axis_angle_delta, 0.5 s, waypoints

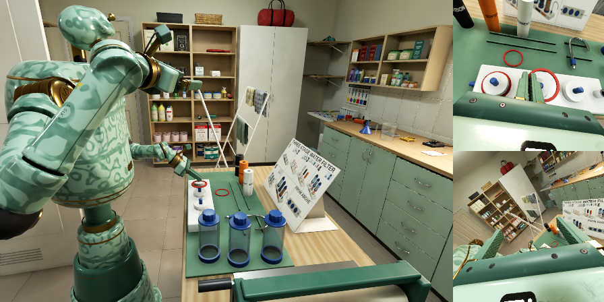R 358 -247 588, 45 89 -7, 82 -44 -36, 110. L 412 126 120, 77 -4 -64, -7 -100 -2, 4. Base. Camera 397 -893 608, 13 94 -33, 99 -13 2

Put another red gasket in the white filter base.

right position: 0.0 0.0 0.0; rotation: 0.82 -0.21 -0.53 0.1
left position: 0.1 -0.1 -1.9; rotation: -0.41 -0.16 0.90 0.6; gripper: 0.6
